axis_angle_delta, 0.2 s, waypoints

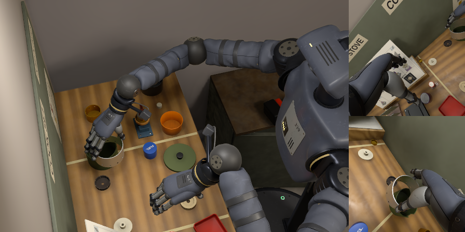R 654 -123 145, -2 -1 -100, 82 58 -2, 96, tips 17 6 127, 23 126 114, 2 115 125, -14 126 113, -28 104 102. L 480 185 329, 0 0 -100, -100 0 0, 96, tips 15 12 123, 21 -106 124, 4 -106 125, -13 -107 122, -28 -104 102. Base. Camera 561 717 1425, -8 -58 -81, -99 12 1

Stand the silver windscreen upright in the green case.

right position: 2.9 -4.5 -1.1; rotation: 0.01 -0.03 1.00 11.9; gripper: 8.5; thumb: -0.1 1.2 0.1; index: 0.0 0.1 0.0; middle: 0.1 -1.2 0.3; ring: 0.0 0.0 0.0
left position: 0.0 0.1 0.0
base: 0.0 0.0 0.1
